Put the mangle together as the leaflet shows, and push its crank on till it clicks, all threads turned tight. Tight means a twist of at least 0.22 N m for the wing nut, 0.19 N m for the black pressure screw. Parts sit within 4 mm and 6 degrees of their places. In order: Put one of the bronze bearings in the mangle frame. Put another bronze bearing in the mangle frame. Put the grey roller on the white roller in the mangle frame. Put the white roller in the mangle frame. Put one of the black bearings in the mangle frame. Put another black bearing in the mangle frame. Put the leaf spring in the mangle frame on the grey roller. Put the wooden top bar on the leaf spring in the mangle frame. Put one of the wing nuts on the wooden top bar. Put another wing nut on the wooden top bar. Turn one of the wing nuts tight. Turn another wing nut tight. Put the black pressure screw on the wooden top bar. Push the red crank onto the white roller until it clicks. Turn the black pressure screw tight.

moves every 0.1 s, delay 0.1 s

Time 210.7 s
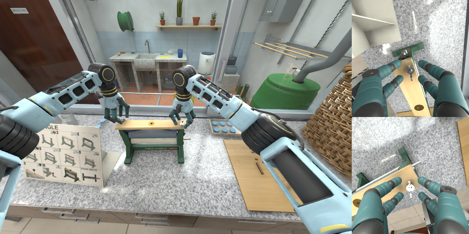C540 R507597354500600501589500455032t519475631i519523631m481525631r481476631e561563303 L431597361501600500529500596032t519523631i519475631m481476631r481525631e403553291

R501499498500490500500 L501499498500490500500
R501499498500478500500e501494500 L501499498500477500500
R501499498500459500500 L501499498500459501500
R502499498501443500500 L501499498500443501500
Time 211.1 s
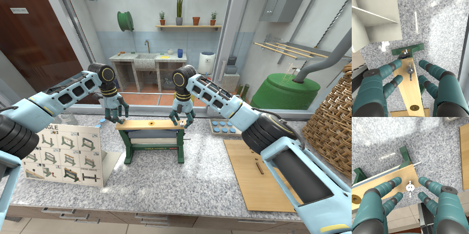C540 R507597354500600501597500475032t519475631i519524631m481525631r481476631e561562303 L431597361501600500508500600033t519524631i519475631m481476631r481525631e403553290

R501499498501432500500 L501500498500432501500e503498502
R501499499501427500500 L502500499500427500500
R501500499500425499500e499494500 L501499499500425500500
R501500499500425499500 L501499498499425500500
